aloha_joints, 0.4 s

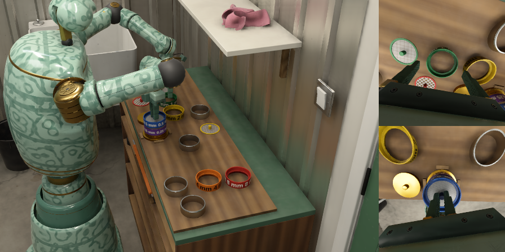R joints 116 9 -111 111 121 -81 105, 385 3 103, 0 -1 -100, 27 -96 1, 12. L joints 111 47 -114 105 118 -86 82, 494 240 79, -1 0 -100, 2 -100 0, 104. Torso joints 267. Base. Camera 77 -1545 1076, 23 80 -55, 96 -28 0
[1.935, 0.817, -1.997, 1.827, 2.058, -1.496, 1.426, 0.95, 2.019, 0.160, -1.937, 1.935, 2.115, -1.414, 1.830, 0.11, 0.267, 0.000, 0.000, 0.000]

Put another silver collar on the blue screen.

[1.936, 0.817, -1.997, 1.828, 2.058, -1.497, 1.426, 0.95, 2.022, 0.169, -1.934, 1.945, 2.109, -1.409, 1.831, 0.23, 0.267, 0.000, 0.000, 0.000]
